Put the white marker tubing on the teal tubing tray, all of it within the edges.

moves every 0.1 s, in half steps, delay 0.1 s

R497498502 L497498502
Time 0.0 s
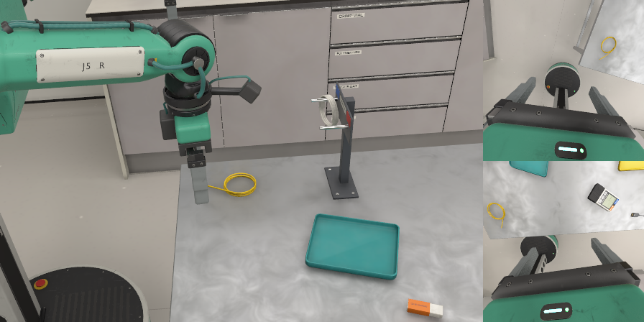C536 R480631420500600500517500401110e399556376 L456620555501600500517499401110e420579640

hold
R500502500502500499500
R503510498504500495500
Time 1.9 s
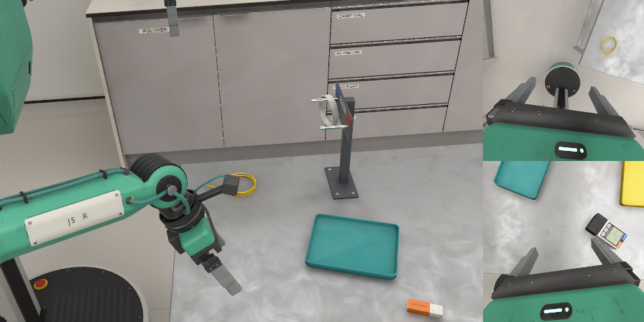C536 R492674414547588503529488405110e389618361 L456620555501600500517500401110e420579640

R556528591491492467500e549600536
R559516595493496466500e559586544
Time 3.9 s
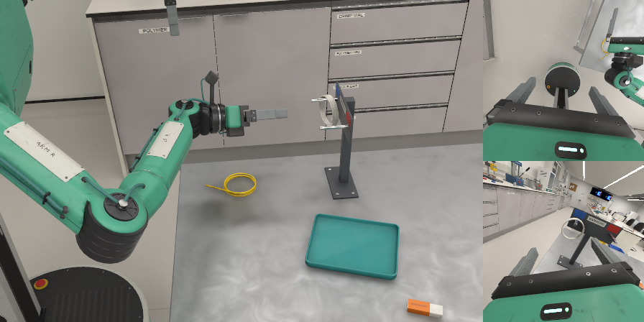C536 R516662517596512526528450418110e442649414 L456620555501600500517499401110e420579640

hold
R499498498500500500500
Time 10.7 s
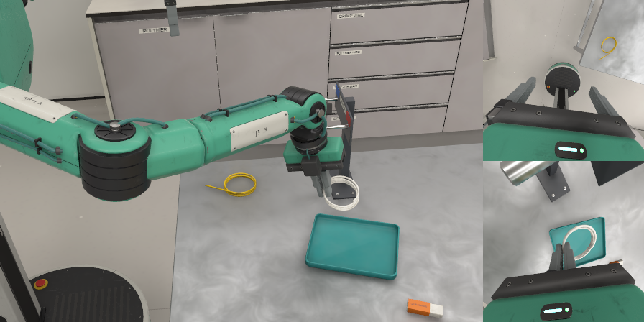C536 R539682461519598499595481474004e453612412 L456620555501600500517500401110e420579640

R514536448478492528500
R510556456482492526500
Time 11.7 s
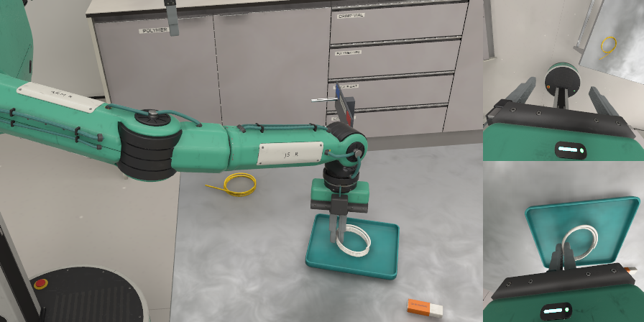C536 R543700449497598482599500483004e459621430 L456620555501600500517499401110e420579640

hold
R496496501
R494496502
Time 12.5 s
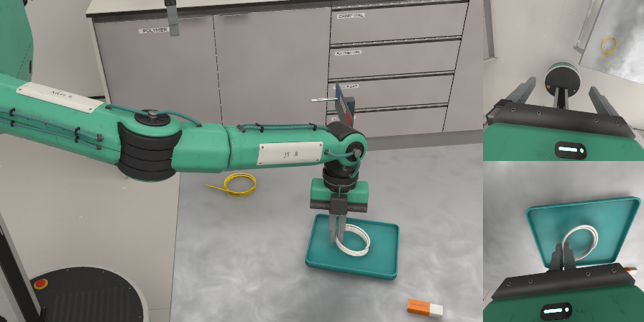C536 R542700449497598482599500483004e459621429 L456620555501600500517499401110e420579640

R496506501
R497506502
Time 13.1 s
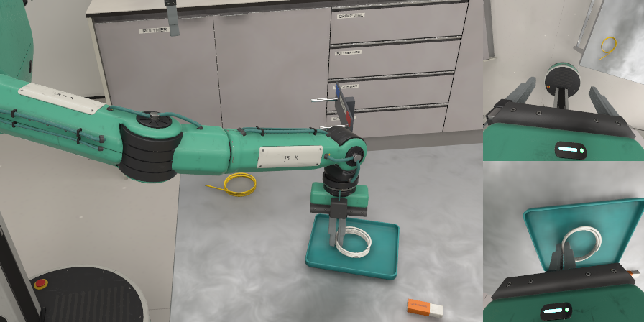C536 R542703450497598482599500483004e459622430 L456620555501600500517499401110e420579640

hold
R497498500500500500524
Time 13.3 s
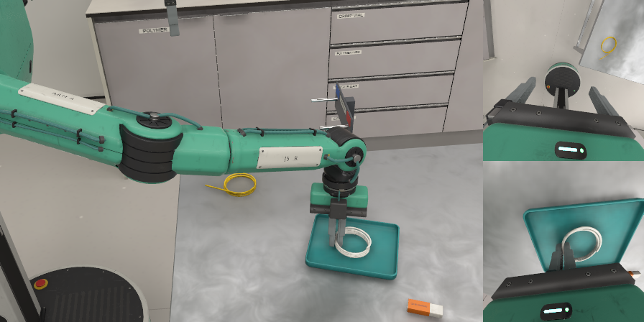C536 R542703450497598482599500483004e459622430 L456620555501600500517499401110e420579640

hold
hold
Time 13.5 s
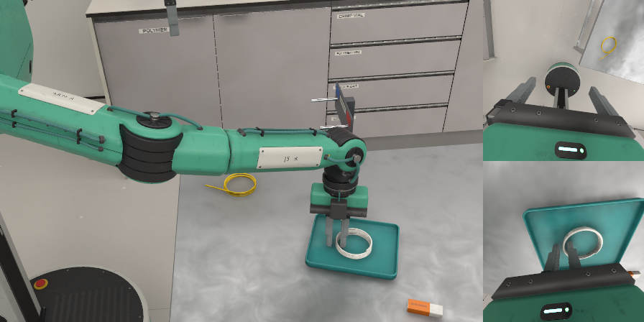C536 R542703450497598482599500483028e459622431 L456620555501600500517499401110e420579640

hold
R496496501
R496480501
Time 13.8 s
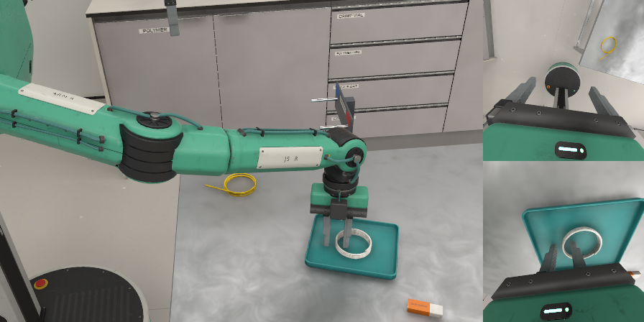C536 R542703450497598482599500483028e459622431 L456620555501600500517499401110e420579640

R497458500
R491434501e500462483
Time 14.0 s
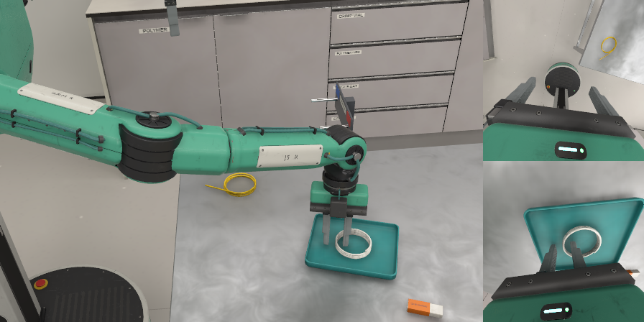C536 R542700449497598482599500483028e459620429 L456620555500600500517499401110e420579640

R484416504e497452472
R481416504e496458474
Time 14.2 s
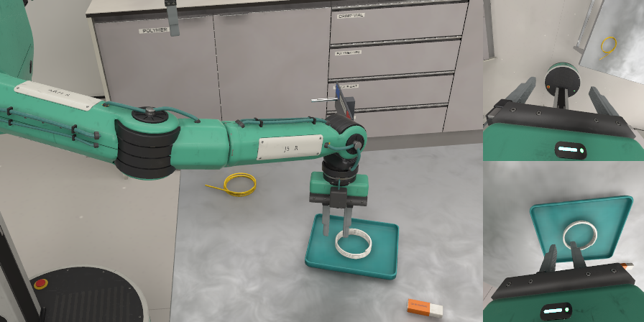C536 R541691450497598482599499483028e458615425 L456620555500600500517499401110e420579640

R479432505e497470482
R486458505
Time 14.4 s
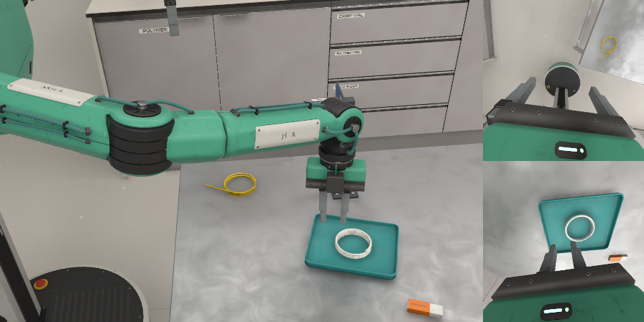C536 R539684450498598483599499483028e458611421 L456619555501600500517499401110e420579640

R494484502
hold
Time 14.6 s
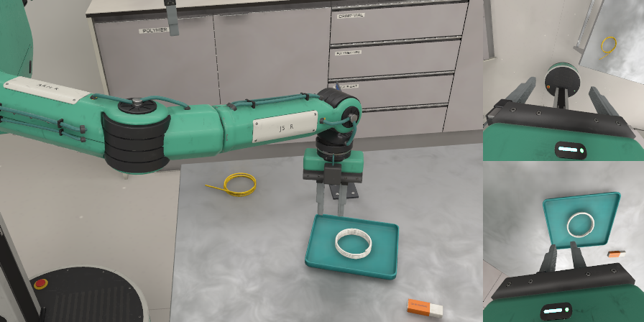C536 R539682451497598483599500483028e457610421 L456620555501600500517499401110e420579640

hold
hold
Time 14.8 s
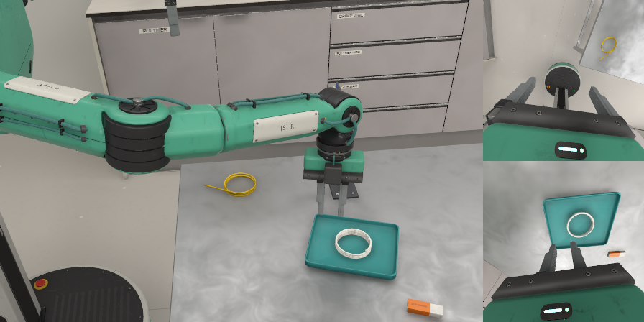C536 R539682451497598483599500483028e458610421 L456620555500600500517499401110e420579640

R496496501
hold
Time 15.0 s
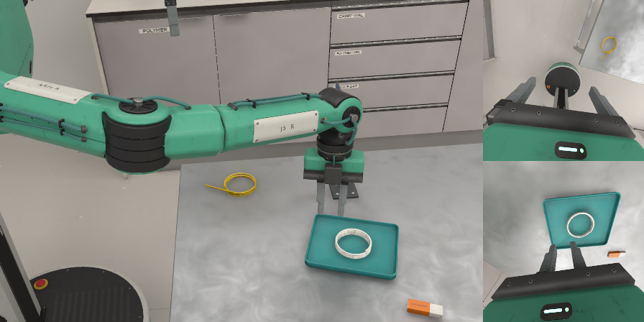C536 R539682451497598483599500483028e457610421 L456620555501600500517499401110e420579640

hold
hold
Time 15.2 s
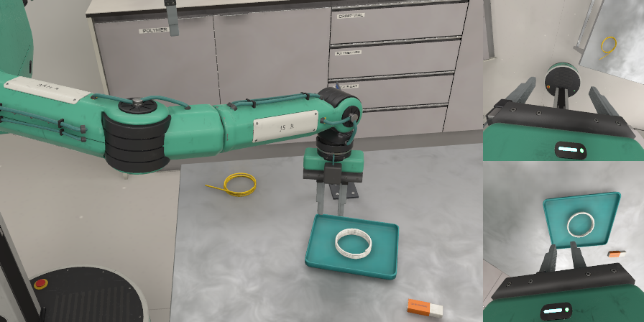C536 R539682451497598483599500483028e457610421 L456620555501600500517499401110e420579640

hold
hold
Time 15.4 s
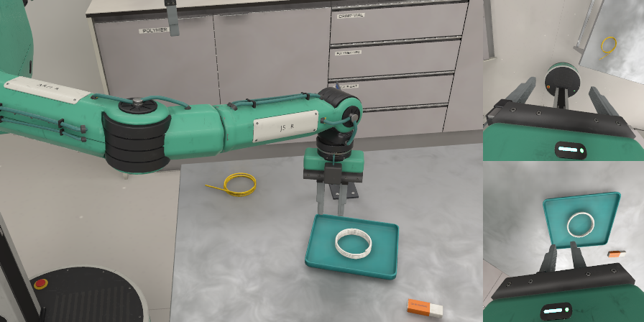C536 R539682451497598483599500483028e457610421 L456620555501600500517499401110e420579640

hold
hold
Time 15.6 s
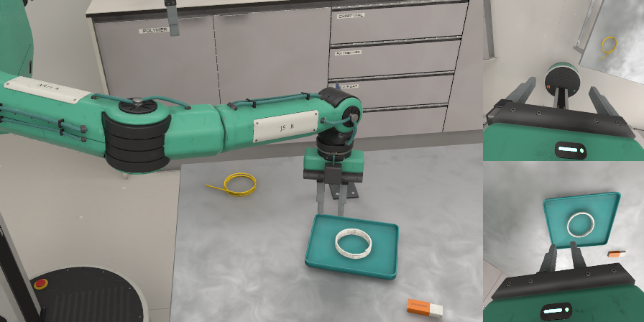C536 R539682451497598483599500483028e457610421 L456620555501600500517499401110e420579640

hold
hold
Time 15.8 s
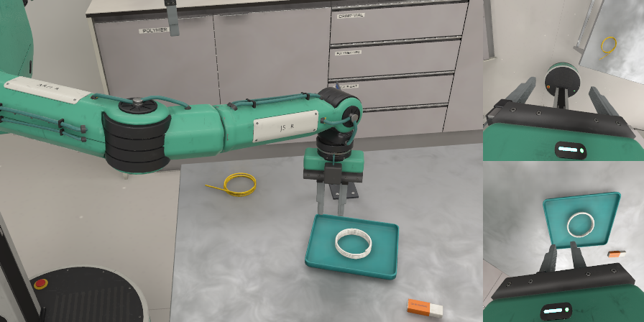C536 R539682451497598483599500483028e457610421 L456620555501600500517499401110e420579640

done
